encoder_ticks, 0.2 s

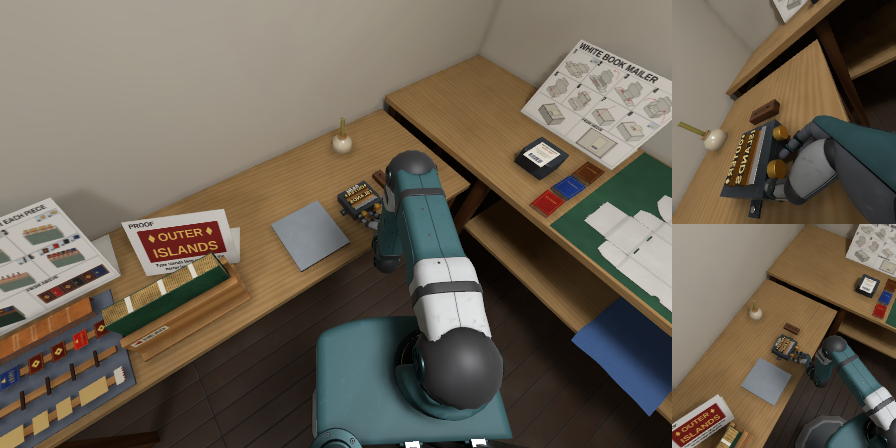R joints -1 83 107 -74 102, 598 41 34, 76 60 -23, 49 -77 -41, 21, tips 15 22 124, 16 72 125, 6 45 72. Torso joints 785. Base. Head -2 58. Camera 9 171 923, 53 -2 -85, -3 -100 0
2034,2991,3263,1208,3209,21,15,22,124,16,72,125,6,45,72,785,0,0,2048,2026,2707

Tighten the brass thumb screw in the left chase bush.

2038,2988,3275,1199,3208,32,15,14,124,16,80,125,6,44,73,785,0,0,2048,2027,2707
